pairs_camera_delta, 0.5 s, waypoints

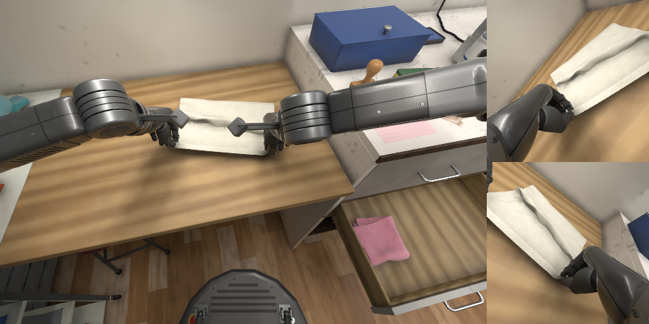R 68 -35 535, 0 58 82, -9 -81 58, 0, tips 15 40 125, 22 51 126, 4 48 125, -12 47 122, -28 49 110. L -183 -47 537, 0 59 81, -8 81 -59, 0, tips 18 -47 121, 21 -58 126, 4 -49 123, -12 -49 122, -27 -51 109. Base. Head 0 48. Camera 1262, 0 -55 -84

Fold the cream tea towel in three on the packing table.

R: position x=+0 y=-29 z=-14 rotation rx=-4.6 ry=+0.4 rz=-0.1 thumb thumb_x=+7 thumb_y=+46 thumb_z=-29 index index_x=-3 index_y=-27 index_z=-14 middle middle_x=+2 middle_y=-11 middle_z=-7 ring ring_x=+0 ring_y=+0 ring_z=+0 little little_x=+0 little_y=+0 little_z=+0 | L: position x=+0 y=-30 z=-11 rotation rx=-4.4 ry=-0.5 rz=+0.3 thumb thumb_x=+4 thumb_y=-33 thumb_z=-22 index index_x=-2 index_y=+27 index_z=-14 middle middle_x=+1 middle_y=+6 middle_z=-3 ring ring_x=+0 ring_y=+0 ring_z=+0 little little_x=+0 little_y=+1 little_z=+0 | base forward=+0 left=+0 turn_left=+0.0
